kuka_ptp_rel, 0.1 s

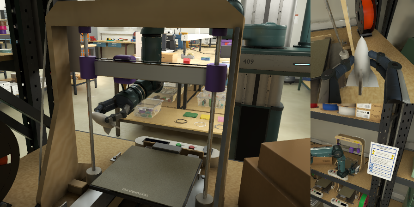R joints 82 -33 81 99 146 74 -91, 470 -399 114, 93 -25 -28, -25 -97 1, 23, tips 0 -20 122, 10 17 123, -10 18 123. Torso joints 827. Camera 1006 -45 345, -90 -34 -29, -36 93 2

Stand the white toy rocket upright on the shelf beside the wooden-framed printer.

PTP_REL {A1 -0.74, A2 2.86, A3 6.27, A4 -10.13, A5 -1.51, A6 0.41, A7 2.32}
GRIP(8.4)
